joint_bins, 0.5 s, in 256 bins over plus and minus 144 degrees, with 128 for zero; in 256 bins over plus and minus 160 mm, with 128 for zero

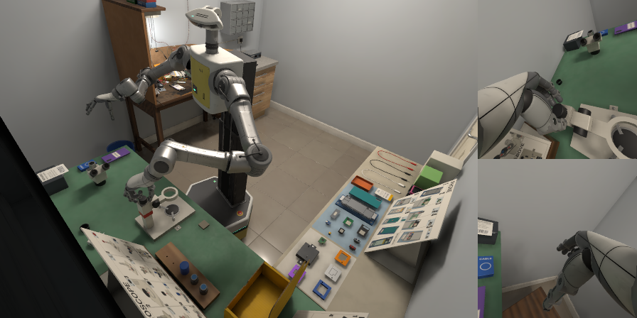R joints 29 54 -49 129 0 -91 91, 602 -277 205, 35 -3 -94, 85 -42 32, 104, tips 9 -10 133, 25 112 135, 6 113 135, -11 113 131. L joints 14 68 -12 115 69 -64 3, 578 423 188, -1 0 -100, -87 49 1, 35, tips 14 -24 134, 26 -75 135, 6 -76 135, -10 -44 67. Torso joints 791. Base. Camera 673 1176 956, -45 -64 -62, -84 54 7

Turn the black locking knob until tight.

128 128 128 128 128 128 128 255 128 128 128 128 128 128 128 128 128 128 128 128 130 118 124 134 95 105 175 70 129 124 129 127 131 128 129 132 128 128 128 129 129 128 128 128
